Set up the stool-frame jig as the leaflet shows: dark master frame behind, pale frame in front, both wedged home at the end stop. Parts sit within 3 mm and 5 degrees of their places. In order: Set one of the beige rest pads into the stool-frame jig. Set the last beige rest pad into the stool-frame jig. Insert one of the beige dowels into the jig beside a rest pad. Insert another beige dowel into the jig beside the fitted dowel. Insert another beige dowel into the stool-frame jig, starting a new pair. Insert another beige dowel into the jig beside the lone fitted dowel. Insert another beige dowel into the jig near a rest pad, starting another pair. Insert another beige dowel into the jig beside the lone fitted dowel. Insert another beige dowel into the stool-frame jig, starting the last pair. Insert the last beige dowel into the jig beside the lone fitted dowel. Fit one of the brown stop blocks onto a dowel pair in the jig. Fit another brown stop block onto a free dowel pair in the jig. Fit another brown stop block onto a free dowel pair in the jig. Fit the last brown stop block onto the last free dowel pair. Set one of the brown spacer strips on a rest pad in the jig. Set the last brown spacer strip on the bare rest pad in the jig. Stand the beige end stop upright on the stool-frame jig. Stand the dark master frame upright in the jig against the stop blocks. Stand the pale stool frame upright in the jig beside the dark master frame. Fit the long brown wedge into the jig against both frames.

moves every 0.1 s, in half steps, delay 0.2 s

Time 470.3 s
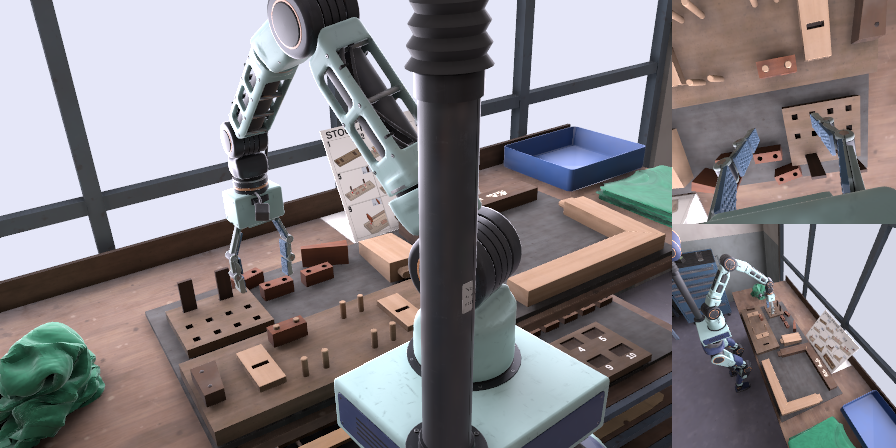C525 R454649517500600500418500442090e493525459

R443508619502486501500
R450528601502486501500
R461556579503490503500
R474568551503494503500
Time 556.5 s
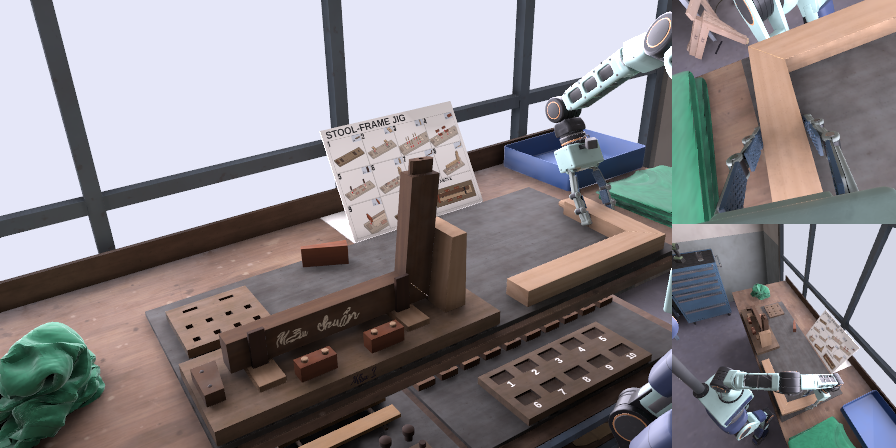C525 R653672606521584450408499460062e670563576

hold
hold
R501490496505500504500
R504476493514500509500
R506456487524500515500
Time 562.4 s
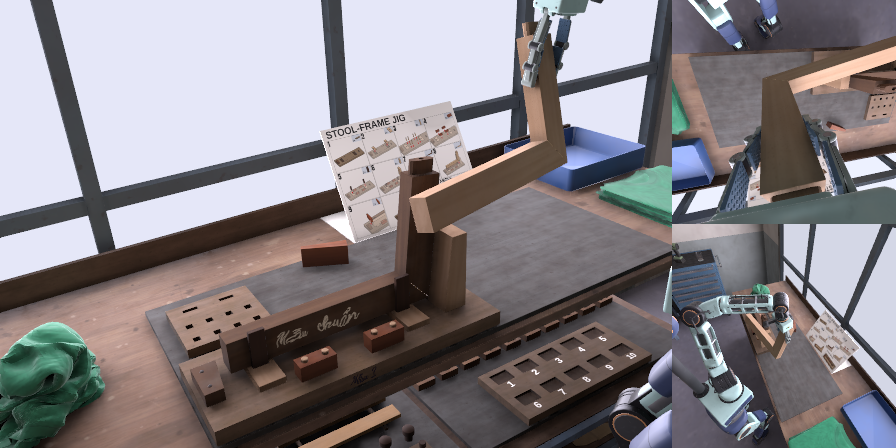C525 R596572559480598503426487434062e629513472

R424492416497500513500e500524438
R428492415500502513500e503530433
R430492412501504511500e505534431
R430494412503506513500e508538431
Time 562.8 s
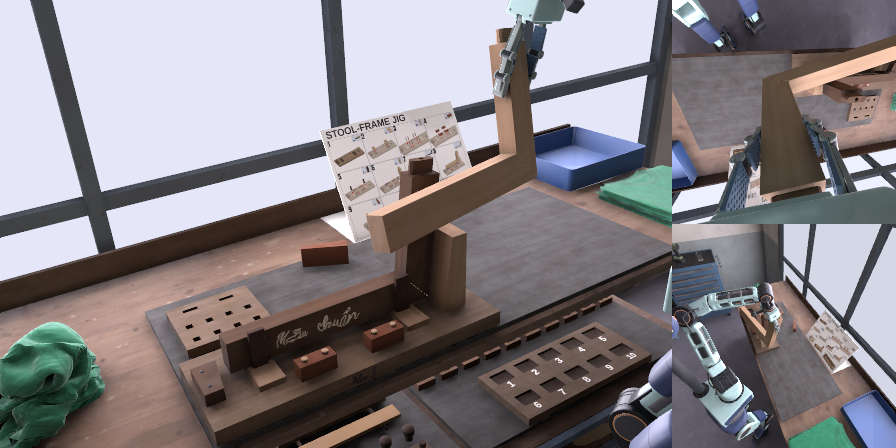C525 R578571542475597507427486433062e626520456

R432494413503508515500e509542432
R432494413503510515500e509548435
R429500416504514517500e507552441
R427508422506516515500e502558444
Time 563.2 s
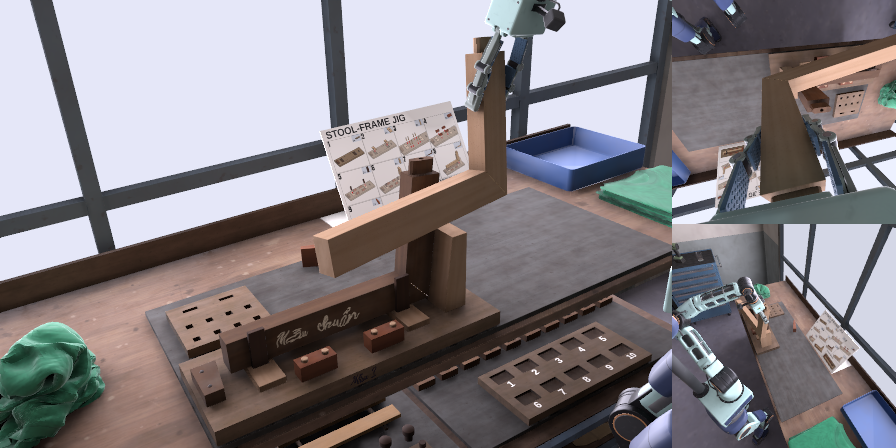C525 R562571522470594516424487437062e625531438

R431520436504516514500e494556456
R437532451503514513500e490554465
R449544468501512511500e490548474
R464550484500508510500e495536481
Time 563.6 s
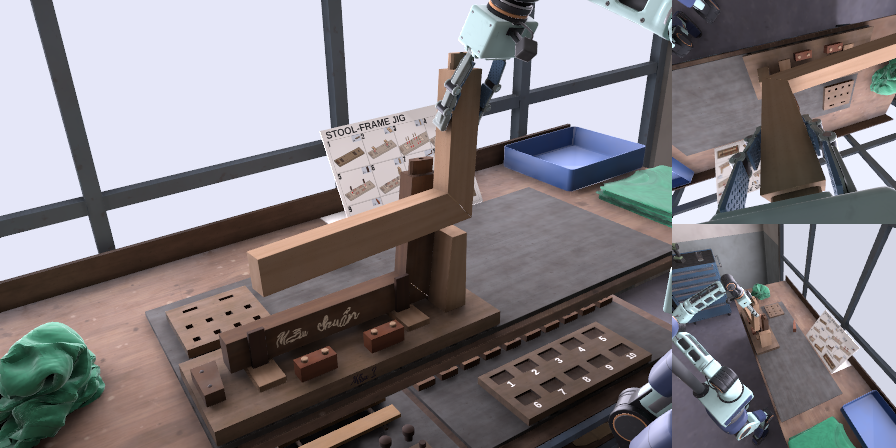C525 R547575505467590527417486445062e624546426

R478546495e499526486
R490536502495500509500e502514491
R498520506e505504494
R500508503e507500495
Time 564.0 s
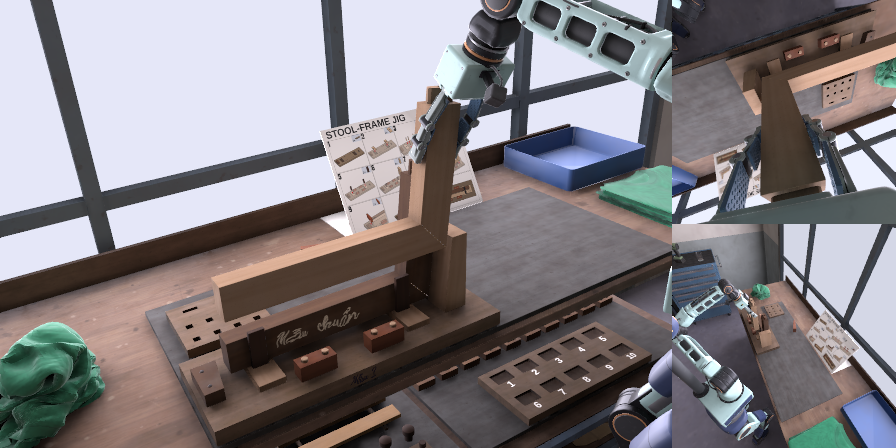C525 R538586500467589533414486451062e620557421

R502498501e507496498
Re511494496
R502492501497500510500e510494498
Re511494496
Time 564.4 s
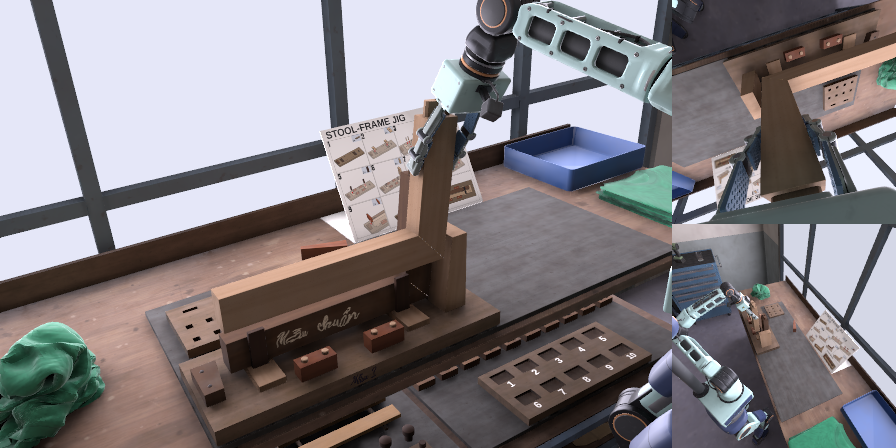C525 R537591501467589532414486451062e620558420

Re510494498
Re508492499
R501494498497500510500e508494499
Re513492497
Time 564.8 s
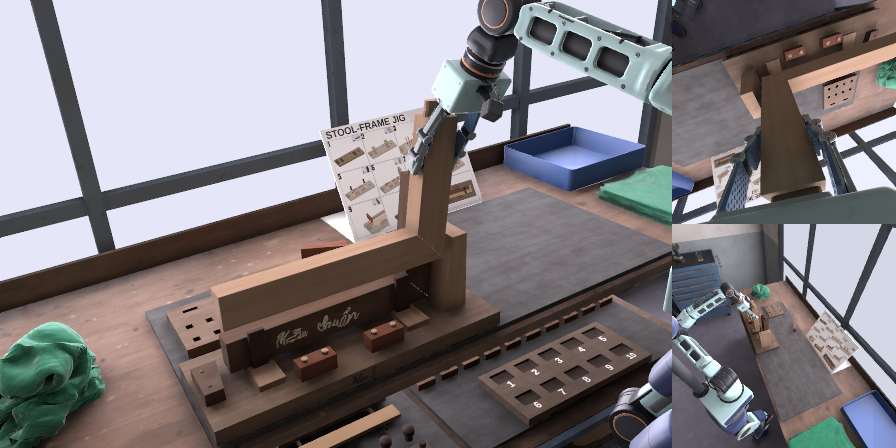C525 R537591501467588532414486451062e620558420

hold
R503492497
hold
R503498500
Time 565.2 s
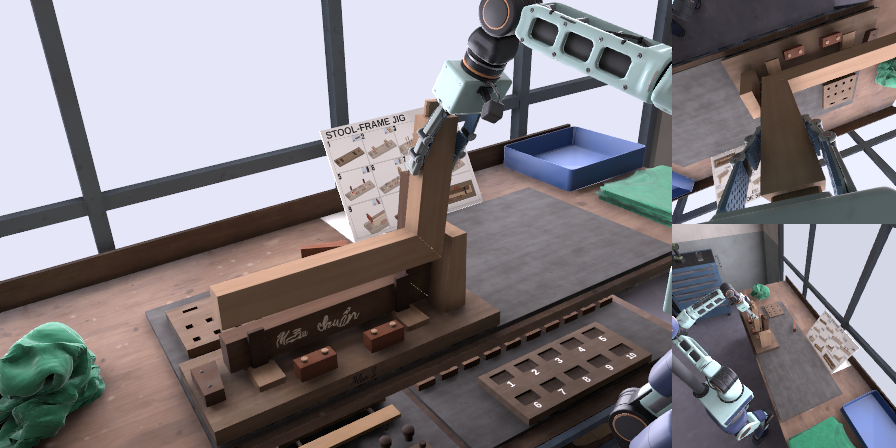C525 R537591501466588533414485451062e621558420

R500504503
R501516506496500507500
R501526508498500506500
R504538508e506496499
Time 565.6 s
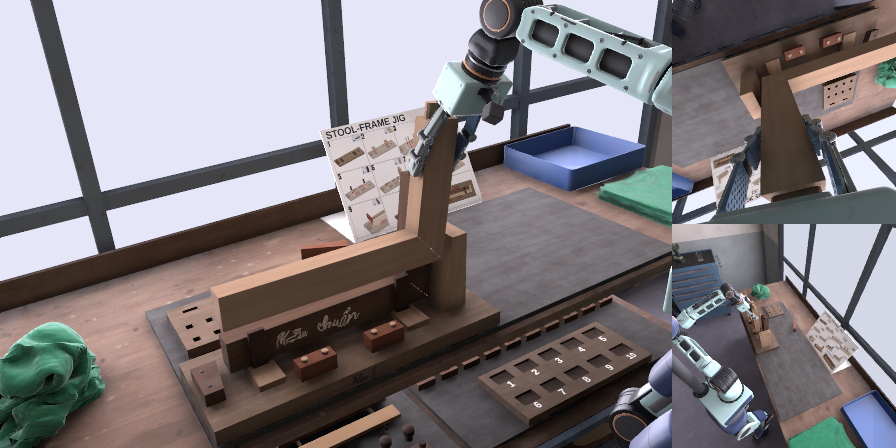C525 R537592501466588533414485451062e621558420

R504544508e512486502
R503546505495500506500e511490499
R503544503e506496499
R502536504e506496499
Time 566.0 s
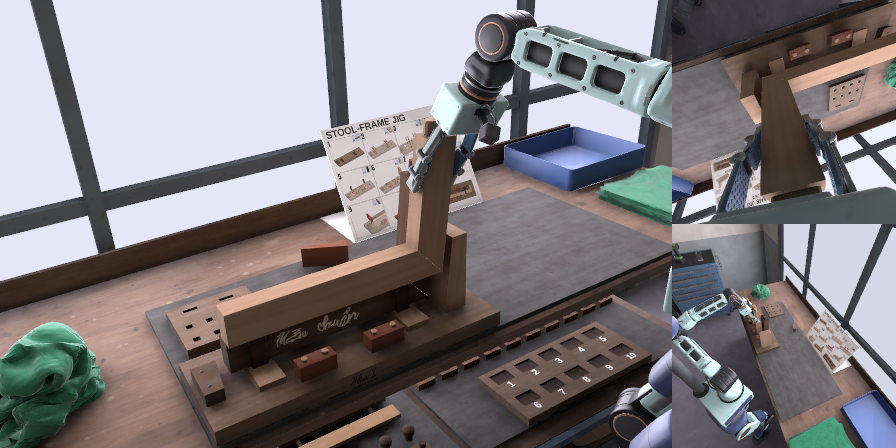C525 R537602503467588534414486451062e621560419

R502524504e510484503
R502510501e513474506
R501502498e515470507
R501498498e513476506
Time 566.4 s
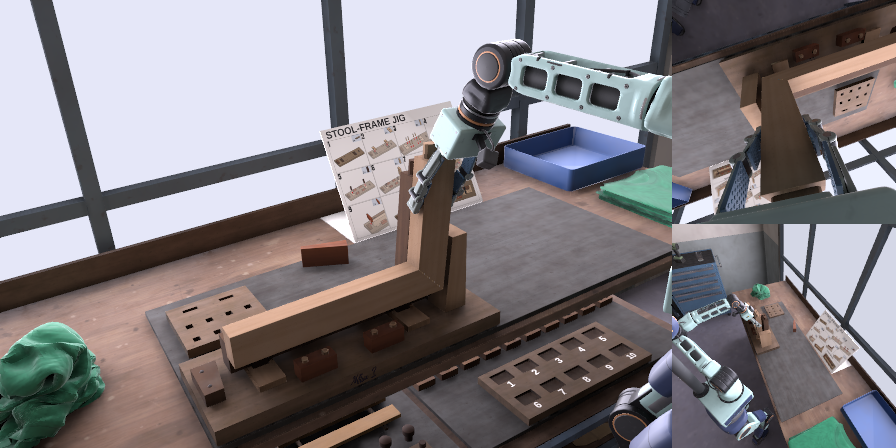C525 R537611505468589533414487451062e621560419

Re510484503
Re507488501
Re507490501
Re507490501
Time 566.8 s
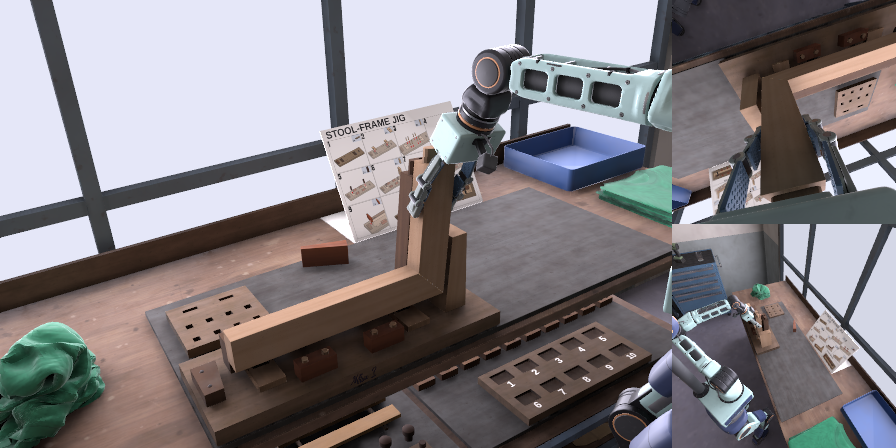C525 R537613505468589533414487451062e622558420

R501492498e507492501
Re507490501
R501492498497500510500e509490502
Re507488501
Re506488502
Re505488504
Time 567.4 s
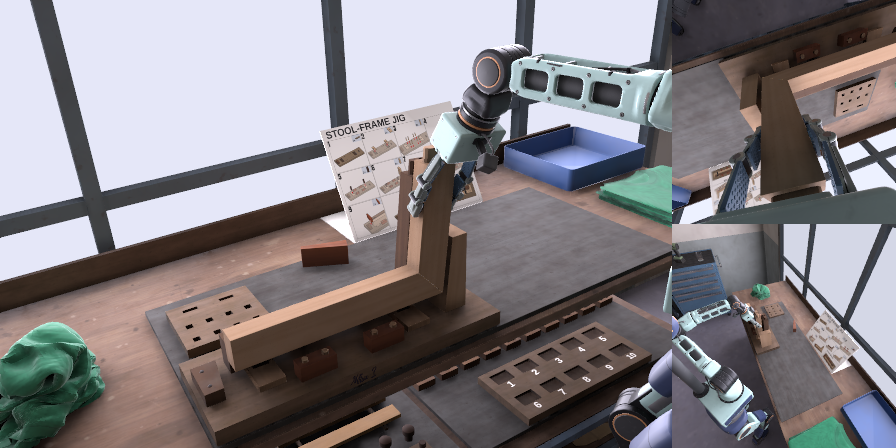C525 R537613505468589533414487451062e622558419

Re505488504
Re506488502
R503490497e507488504
Re506488502
R501492498e507488504
Re505490504
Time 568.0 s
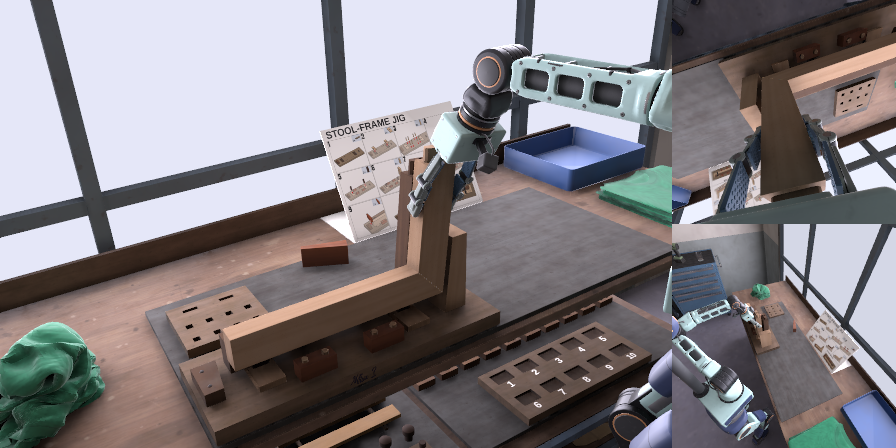C525 R537612505467589533414487451062e622558419

Re503490503
Re503490503
Re503490503
R500496500e503494503
R502500504498500509500e502494504
R502506507e504494501
